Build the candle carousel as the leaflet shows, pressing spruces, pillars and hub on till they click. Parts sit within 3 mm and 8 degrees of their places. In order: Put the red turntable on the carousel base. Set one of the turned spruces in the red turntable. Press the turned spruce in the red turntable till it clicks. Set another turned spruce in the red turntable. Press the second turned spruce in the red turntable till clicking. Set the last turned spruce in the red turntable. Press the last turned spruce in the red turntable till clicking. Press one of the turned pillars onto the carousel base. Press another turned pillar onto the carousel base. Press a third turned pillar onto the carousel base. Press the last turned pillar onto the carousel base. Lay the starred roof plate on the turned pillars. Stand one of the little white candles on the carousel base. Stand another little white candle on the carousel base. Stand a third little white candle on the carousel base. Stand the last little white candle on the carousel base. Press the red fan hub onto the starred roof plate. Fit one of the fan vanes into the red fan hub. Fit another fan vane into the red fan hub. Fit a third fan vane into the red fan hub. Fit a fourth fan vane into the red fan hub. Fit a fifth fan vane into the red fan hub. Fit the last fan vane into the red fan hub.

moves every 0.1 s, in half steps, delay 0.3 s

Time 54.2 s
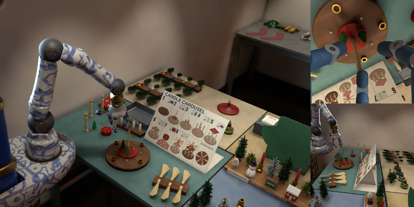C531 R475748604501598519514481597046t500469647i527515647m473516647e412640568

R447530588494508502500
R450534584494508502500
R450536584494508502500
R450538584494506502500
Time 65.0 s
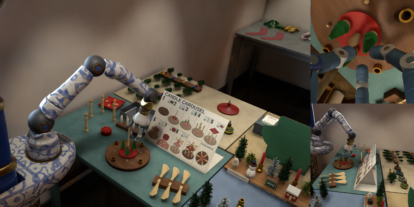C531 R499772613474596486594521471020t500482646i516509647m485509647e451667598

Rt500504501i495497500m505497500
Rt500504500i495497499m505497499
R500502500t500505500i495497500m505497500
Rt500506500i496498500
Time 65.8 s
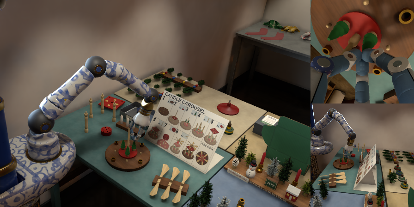C531 R499773613473595486593522471000t500492648i507504648m493504648e452668598

R500510500
R500514500i492496496
R500518500m507496496
R499522498t500507497i491495495m509495495
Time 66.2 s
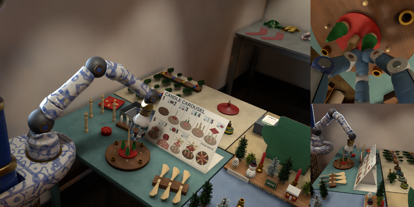C531 R499774613473595486593522471000t500492647i506503648m494503648e452669599

R499530498
R496532498
R494532499
R494524499
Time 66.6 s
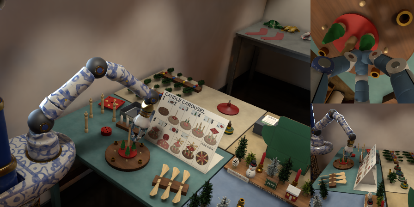C531 R500776613474596486593522471000t500493647i504502647m495502647e453670599

R496514498
R496502498
R496490498
R497486500
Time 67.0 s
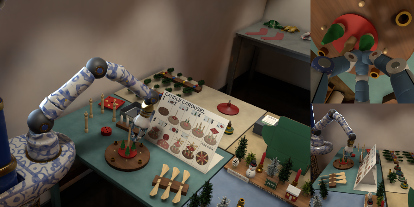C531 R500776613474595486593522471000t500493647i504503647m495503647e453670599

Ri492495495m509495494
Rt500508496i491494494m510494494
Ri490493494m511494493
Rt500510495i488493492m513493492
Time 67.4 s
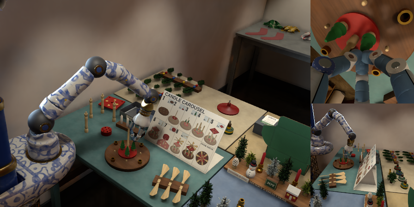C531 R499774613473595486593522471000t500492647i504503647m494503648e452669599

Rt500511494i487492491m514493491
Ri486492491m515492490
Rt500512493i485491490m517491489
R500494500t500507495i490493492m512494492
R504486502t500493498i505502497m497502497
R503476510t500479500i520510499m482511499
R496468522502500499500t500477501i523513501m477513500
R482466540503496498500t500483501m481511501
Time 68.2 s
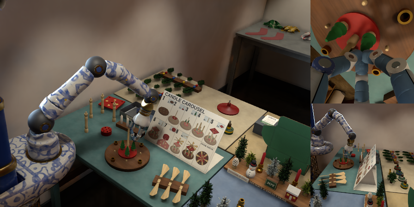C531 R499773613473595486593522471000t500492647i505503647m494503648e452668598

R462466557503492498500m491506500
R447470570505490496500i503502500m497502500
R438472577506488495500
R432476579508486494500
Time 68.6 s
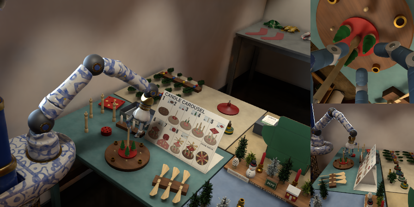C531 R498767618475596487594521473043t500470647i525514647m475514647e449666599

R429478579508484494500t500501500i499500500m501500500
R428480577508484494500
R427484580507484493500
R426486579507484493500
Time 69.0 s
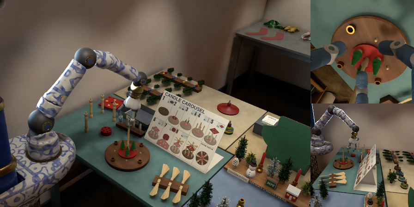C531 R487761632479597489596519481049t500467647i528516647m472516647e438660602

R426486579508484494500
R426488579508484494500
R426492579507484493500
R425494577507484493500
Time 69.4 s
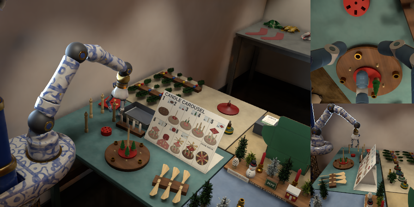C531 R469757652486599492599513496047t500468647i528516647m473516647e428656605

R423494578505484494500
R423498578505484494500
R425502577507486493500
R429504572505488494500
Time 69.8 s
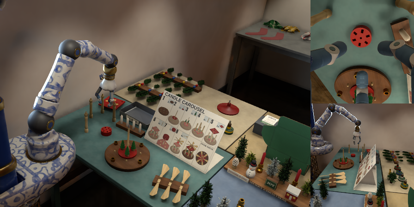C531 R453755669493600496599508508047t500468647i528516647m473516647e420656609

R437508563504490495500
R452514550503494498500
R466516535
R480516520
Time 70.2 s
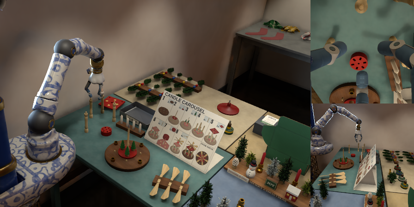C531 R436755686499600498598502519047t500468647i528516647m473516647e413659617

R490514510
R498508504
hold
R500500500
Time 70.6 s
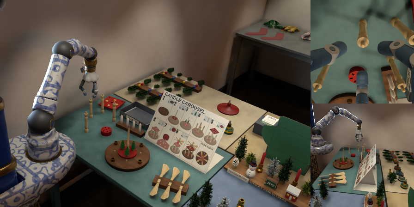C531 R428759694500600499598500522047t500468647i528516647m473516647e410663622

hold
Rt500501500i499500500
R502508499t500506500i495497500m504498500
R502520499
R502534499t500506500i495497500m504498500
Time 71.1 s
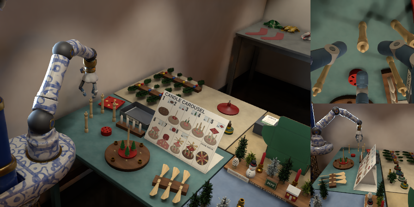C531 R428760695500600500598500522047t500468647i528516647m473516647e410664623

R502546499499498498500t500506500i495497500m504497500
R500544500t500506500i495497500m504497500
R500536500t500506500i495497500m504497500
R500524500t500506500i495497500m505498500
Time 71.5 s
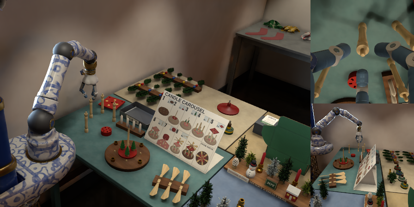C531 R428764695500600499598501522037t500475647i523513647m476514647e411665624

R500516500t500506500i495497500m505498500
R500510500t500506500i495497500m505498500
Rt500506500i494497500m504497500
Rt500506500i494497500m504497500
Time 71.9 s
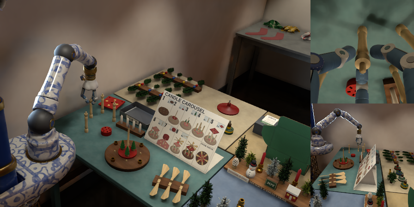C531 R428772695500600499597500523023t500482647i517510647m481511647e411669627

Rt500502499i497499498m502499499
Rt500516490i479488485m521488486
Rt500528479i465480467m535480469
Rt500534472i460477456m542476457
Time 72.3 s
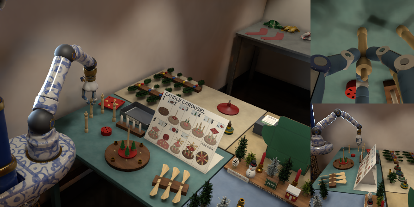C531 R428774695500600499597500523013t500489648i512507648m485509647e411669627

Ri461478458
Rt500531475
Ri461478458
R499494498
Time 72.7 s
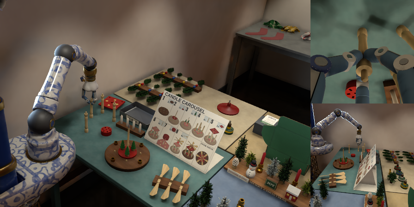C531 R428774695500600499597500523007t500492645i510505645m487508646e411669627

R500486497
R504474492
R510466480
R521462460
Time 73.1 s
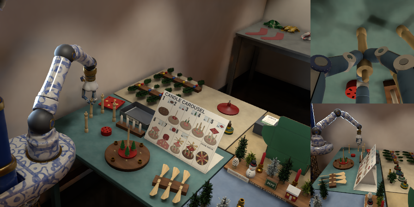C531 R428773695500600499597500523007t500492645i510505645m487508646e411669627

R533462439
R542464425
R545470415
R545474413498498501500
